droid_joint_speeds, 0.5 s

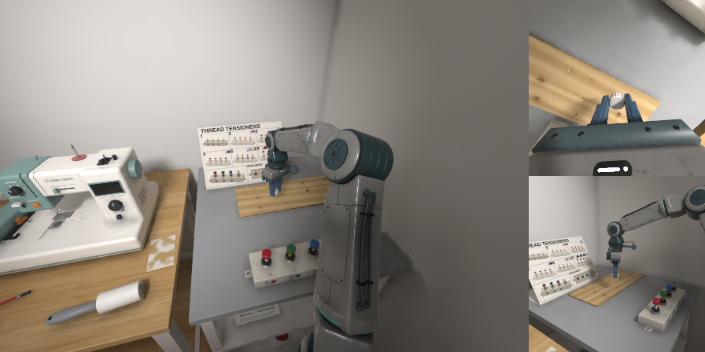R joints 32 36 38 85 -23 66 -23, 617 -73 114, 1 1 -100, -53 85 0, 27. Torso joints 444. Base. Camera 9 128 633, 79 -20 -57, -25 -97 0

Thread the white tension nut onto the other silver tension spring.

[0.58, -0.52, 0.11, 0.69, 0.25, -0.25, -0.34, 1.00, 0.001, 0.000, 0.000, 0.000]
